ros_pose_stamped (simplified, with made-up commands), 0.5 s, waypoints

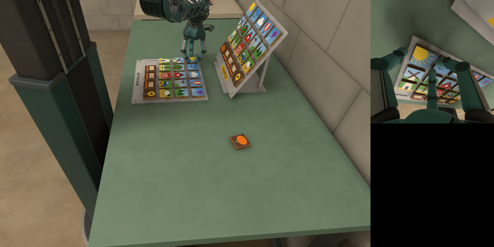R 174 444 856, -1 -14 -99, 28 -95 13, 50, tips 0 -65 153, 14 8 151, -15 9 152. Base. Camera 338 -499 1378, -14 71 -69, 98 21 1
pose: {position: {x: 0.1737, y: 0.4445, z: 0.8558}, orientation: {x: 0.988, y: 0.141, z: -0.014, w: 0.067}}
gripper: {position: 0.0497}
thumb: {thumb_x: 0.0000, thumb_y: -0.0652, thumb_z: 0.1528}
index: {index_x: 0.0143, index_y: 0.0082, index_z: 0.1510}
middle: {middle_x: -0.0154, middle_y: 0.0089, middle_z: 0.1521}
base: {forward: 0.0000, left: 0.0000, turn_left: 0.000}

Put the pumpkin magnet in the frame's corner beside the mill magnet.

pose: {position: {x: 0.1982, y: 0.3952, z: 0.8809}, orientation: {x: 0.993, y: 0.099, z: -0.008, w: 0.062}}
gripper: {position: 0.0491}
thumb: {thumb_x: 0.0000, thumb_y: -0.0650, thumb_z: 0.1528}
index: {index_x: 0.0145, index_y: 0.0081, index_z: 0.1516}
middle: {middle_x: -0.0152, middle_y: 0.0084, middle_z: 0.1519}
